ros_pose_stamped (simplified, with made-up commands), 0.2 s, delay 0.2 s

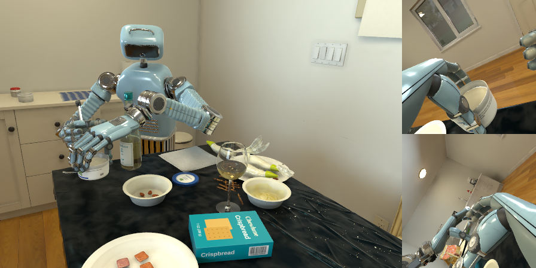R 612 49 202, -2 97 26, 100 2 0, 108, tips 16 23 126, 25 155 127, 6 155 127, -11 156 123, -28 156 103. L 756 153 156, 10 -17 -98, -90 41 -17, 86, tips 16 -37 130, 25 -140 128, 6 -140 128, -11 -135 123, -28 -137 106. Camera 1392 630 513, -91 -24 -33, -27 96 4
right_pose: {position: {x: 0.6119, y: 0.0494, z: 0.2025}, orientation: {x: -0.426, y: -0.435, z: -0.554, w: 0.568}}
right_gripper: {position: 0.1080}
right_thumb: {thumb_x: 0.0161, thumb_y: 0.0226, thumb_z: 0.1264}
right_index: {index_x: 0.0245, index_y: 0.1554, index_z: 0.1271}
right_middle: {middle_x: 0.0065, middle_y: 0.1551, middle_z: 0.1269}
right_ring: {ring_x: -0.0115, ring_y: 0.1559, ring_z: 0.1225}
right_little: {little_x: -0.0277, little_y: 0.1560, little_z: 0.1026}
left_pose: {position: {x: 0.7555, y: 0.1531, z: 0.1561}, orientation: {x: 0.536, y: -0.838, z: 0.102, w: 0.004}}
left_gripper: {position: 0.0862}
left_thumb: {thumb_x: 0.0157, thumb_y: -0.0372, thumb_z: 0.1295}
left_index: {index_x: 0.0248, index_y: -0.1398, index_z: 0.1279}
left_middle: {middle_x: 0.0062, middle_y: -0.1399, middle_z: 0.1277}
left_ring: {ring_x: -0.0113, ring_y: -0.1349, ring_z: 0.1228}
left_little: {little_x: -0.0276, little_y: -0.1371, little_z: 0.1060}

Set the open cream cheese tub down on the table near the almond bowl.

right_pose: {position: {x: 0.6117, y: 0.0495, z: 0.2025}, orientation: {x: -0.426, y: -0.435, z: -0.554, w: 0.568}}
right_thumb: {thumb_x: 0.0162, thumb_y: 0.0225, thumb_z: 0.1264}
right_index: {index_x: 0.0246, index_y: 0.1558, index_z: 0.1271}
right_middle: {middle_x: 0.0065, middle_y: 0.1555, middle_z: 0.1270}
right_ring: {ring_x: -0.0114, ring_y: 0.1561, ring_z: 0.1225}
right_little: {little_x: -0.0276, little_y: 0.1561, little_z: 0.1025}
left_pose: {position: {x: 0.7865, y: 0.1440, z: 0.0829}, orientation: {x: 0.636, y: -0.765, z: 0.104, w: -0.013}}
left_gripper: {position: 0.0718}
left_thumb: {thumb_x: 0.0159, thumb_y: -0.0446, thumb_z: 0.1303}
left_index: {index_x: 0.0242, index_y: -0.1310, index_z: 0.1285}
left_middle: {middle_x: 0.0063, middle_y: -0.1338, middle_z: 0.1276}
left_ring: {ring_x: -0.0112, ring_y: -0.1345, ring_z: 0.1226}
